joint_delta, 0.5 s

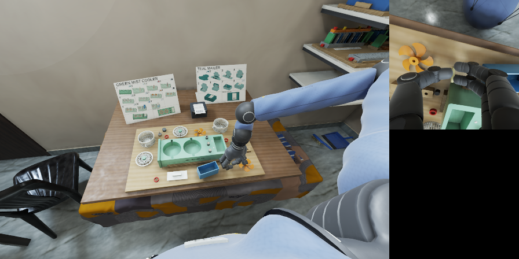R joints 92 64 -121 133 -67 -19 66, 474 -351 855, 0 0 -100, 0 100 0, 0, tips 0 -14 158, 15 9 160, -15 9 160. Torso joints 781. Base. Head -18 47. Camera 131 -32 1597, 65 -20 -73, -30 -95 0

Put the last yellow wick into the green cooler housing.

R505498503503491506510499t500501500i500499498m500499499 B500500500
